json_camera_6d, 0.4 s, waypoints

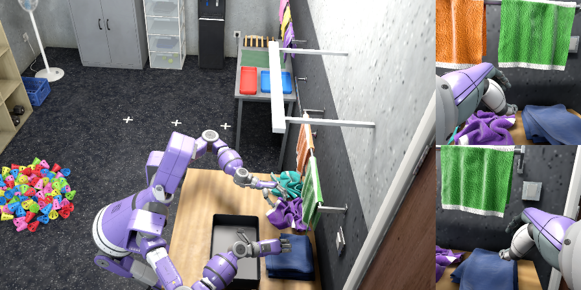R 273 433 1662, 56 22 80, 82 -25 -51, 46, tips 15 17 124, 21 77 125, 4 77 125, -13 78 121. L 295 277 1861, 49 87 -5, -85 49 21, 46, tips 15 -17 124, 21 -77 125, 4 -78 125, -12 -78 122. Base. Camera 2391, 2 -75 -66
{"right": {"position": [0.273, 0.433, 1.662], "rotation": [-0.088, -0.943, 0.321, 0.823, -0.250, -0.510], "gripper": 0.046, "thumb": [0.015, 0.017, 0.124], "index": [0.021, 0.077, 0.125], "middle": [0.004, 0.077, 0.125], "ring": [-0.013, 0.078, 0.121]}, "left": {"position": [0.295, 0.277, 1.861], "rotation": [-0.209, 0.065, -0.976, -0.846, 0.488, 0.214], "gripper": 0.046, "thumb": [0.015, -0.017, 0.124], "index": [0.021, -0.077, 0.125], "middle": [0.004, -0.078, 0.125], "ring": [-0.012, -0.078, 0.122]}, "base": [0.000, 0.000, 0.000]}

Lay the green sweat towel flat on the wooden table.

{"right": {"position": [0.293, 0.421, 1.647], "rotation": [-0.110, -0.991, -0.070, 0.872, -0.062, -0.486], "gripper": 0.046, "thumb": [0.015, 0.016, 0.125], "index": [0.021, 0.078, 0.125], "middle": [0.004, 0.077, 0.125], "ring": [-0.013, 0.078, 0.121]}, "left": {"position": [0.314, 0.258, 1.864], "rotation": [-0.215, -0.361, -0.907, -0.909, 0.414, 0.050], "gripper": 0.045, "thumb": [0.015, -0.017, 0.124], "index": [0.021, -0.077, 0.125], "middle": [0.004, -0.078, 0.125], "ring": [-0.012, -0.078, 0.122]}, "base": [0.000, 0.000, 0.000]}
